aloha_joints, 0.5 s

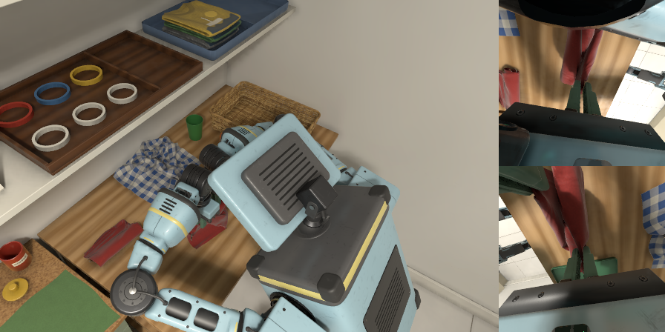R joints 131 17 -80 98 99 -101 -8, 474 -30 935, -1 -1 -100, 100 0 -1, 8. L joints 135 26 -79 107 105 -102 -6, 449 76 961, -1 0 -100, -100 0 1, 7. Torso joints 300. Base. Camera 54 502 1867, 33 -58 -74, -82 -56 7
[2.353, 0.449, -1.381, 1.865, 1.825, -1.778, -0.108, 0.07, 2.293, 0.303, -1.402, 1.708, 1.735, -1.765, -0.137, 0.07, 0.300, 0.000, 0.000, 0.000]

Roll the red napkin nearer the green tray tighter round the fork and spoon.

[2.313, 0.428, -1.407, 1.756, 1.755, -1.768, -0.210, 0.07, 2.263, 0.278, -1.420, 1.580, 1.678, -1.747, -0.248, 0.05, 0.300, 0.000, 0.000, 0.000]
